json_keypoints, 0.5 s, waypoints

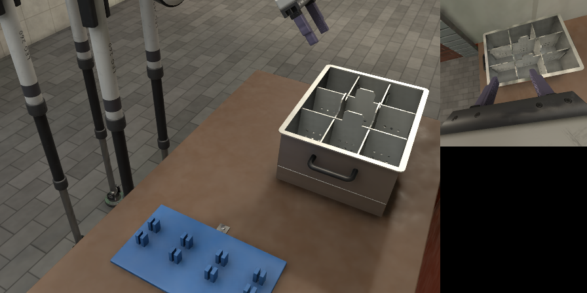R 655 -101 283, 63 -16 -76, -25 -97 0, 66. Base. Camera 662 -1046 688, -19 75 -63, 97 25 1
{"arm": {"points": [579.6, -81.5, 374.3, 666.1, -59.6, 283.3, 644.5, -142.7, 283.3]}, "base": [0.0, 0.0, 0.000]}

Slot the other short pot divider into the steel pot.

{"done": true}
